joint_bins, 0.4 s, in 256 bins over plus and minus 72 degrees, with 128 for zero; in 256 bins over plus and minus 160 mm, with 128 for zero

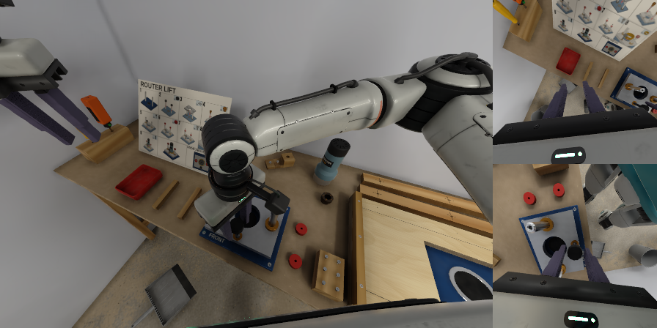R joints 98 14 -96 116 95 -83 -119, 316 -1 115, 0 0 -100, -64 77 0, 46. L joints 128 59 -103 103 104 -97 48, 463 311 301, 21 2 -98, 9 -100 0, 40. Torso joints 383. Base. Head -6 47. Camera 150 -8 512, 68 -7 -73, -10 -99 0

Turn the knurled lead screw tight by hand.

125 128 131 127 127 124 60 92 128 128 128 128 128 128 128 80 128 128 128 128 128 128
